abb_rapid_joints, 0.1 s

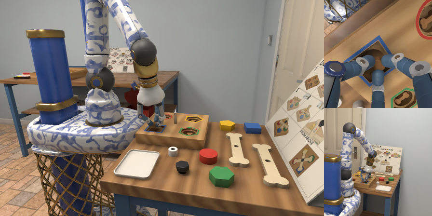R joints -16 1 -46 138 19 49 -71, 308 -75 61, 2 26 -97, 89 43 13, 12, tips 0 -13 146, 13 7 146, -12 7 146. Torso joints 509. Base. Camera 524 -727 336, -26 91 -31, 96 27 -2
MoveAbsJ [-15.8,1.4,-46.2,138.3,19.3,49.2,-70.7], vmax, fine, tool0;
g_MoveTo 11.9;
Set_thumb [0.0,-13.5,146.4];
Set_index [12.8,6.8,146.4];
Set_middle [-11.9,7.1,146.4];
Set_torso [509.3];
Set_base [0.0,0.0,0.0];

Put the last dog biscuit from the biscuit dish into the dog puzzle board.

MoveAbsJ [-15.0,3.9,-46.3,139.2,22.2,47.3,-74.4], vmax, fine, tool0;
g_MoveTo 0.0;
Set_thumb [0.0,-10.4,145.1];
Set_index [8.5,4.7,144.2];
Set_middle [-7.7,5.0,144.4];
Set_base [0.1,-0.1,0.0];
